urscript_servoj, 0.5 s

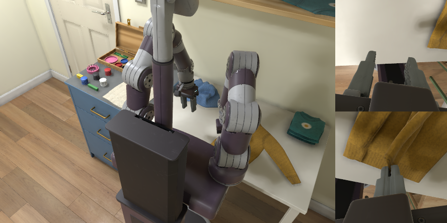R joints -24 1 47 116 -30 18 25, 308 -118 855, 7 -14 -99, 46 -87 15, 2. L joints -8 7 24 119 19 32 -19, 349 107 926, -3 -17 -98, -18 -97 18, 46. Torso joints 664. Base. Camera -496 -272 1751, 63 37 -68, 51 -86 0
servoj([-0.4104, 0.0206, 0.8187, 2.0232, -0.5299, 0.3075, 0.4327]) # right
rq_move(248) # right
servoj([-0.1477, 0.1260, 0.4191, 2.0683, 0.3388, 0.5583, -0.3268]) # left
rq_move(130) # left
set_torso([0.664])
set_base([0.000, 0.000, 0.0000])

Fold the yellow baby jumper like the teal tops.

servoj([-0.6445, -0.0661, 1.1748, 1.7764, -0.9186, 0.3959, 0.8621]) # right
rq_move(252) # right
servoj([-0.1472, 0.1260, 0.4196, 2.0682, 0.3408, 0.5580, -0.3289]) # left
set_base([0.000, 0.000, 0.0001])
